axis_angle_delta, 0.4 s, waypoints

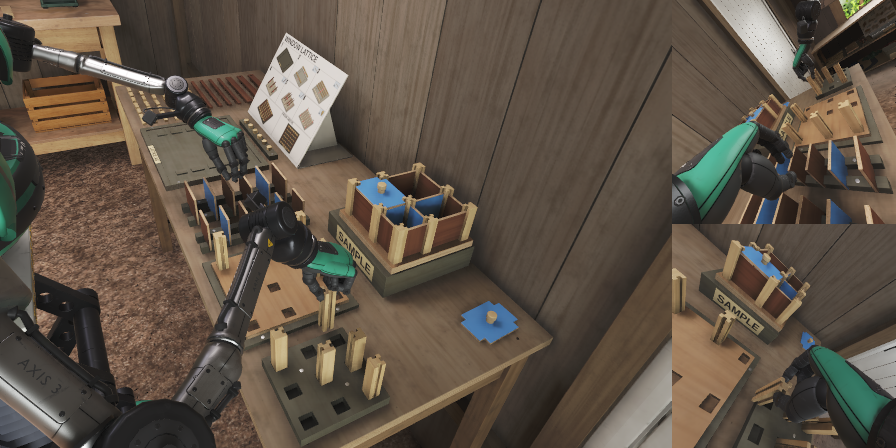R 479 -162 121, 2 -3 -100, 100 1 2, 2, tips 16 36 123, 16 62 124, 7 43 64, -10 41 57, -21 40 52. L 447 244 139, 16 -31 -94, -46 82 -35, 18, tips 15 -30 124, 24 -63 125, 6 -64 125, -10 -40 66, -21 -39 60. Base. Camera 190 -638 703, 42 67 -61, 87 -48 6

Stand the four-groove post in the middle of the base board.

right position: -2.6 8.4 0.2; rotation: -0.73 -0.68 -0.02 3.8; gripper: 0.0; thumb: 0.5 3.5 -1.9; index: 0.7 -3.5 -2.0; middle: 0.0 0.0 -0.1; ring: -0.1 0.1 -0.1; little: 0.0 0.1 -0.1
left position: 0.0 0.0 0.0; gripper: 1.9; thumb: 0.0 0.0 0.0; index: 0.0 -0.1 0.0; ring: 0.0 0.0 0.0; little: -0.1 0.0 0.1
base: 0.0 0.0 0.0
